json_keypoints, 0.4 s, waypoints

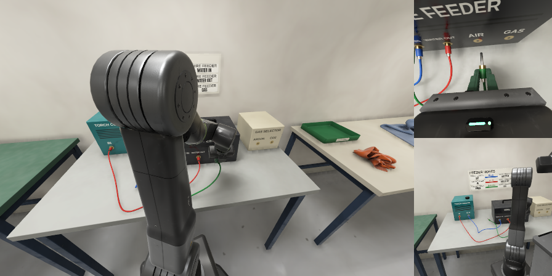R 377 -296 112, 38 -11 -92, -28 -96 0, 15. Base. Camera -88 -36 600, 77 -32 -55, -39 -92 0
{"arm": {"points": [331.1, -282.3, 221.8, 381.8, -278.9, 111.8, 372.0, -312.2, 111.7]}, "base": [0.0, 0.0, 0.000]}

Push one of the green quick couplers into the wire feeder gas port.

{"arm": {"points": [331.3, -353.6, 183.0, 380.5, -358.4, 73.2, 374.7, -377.5, 73.2]}}
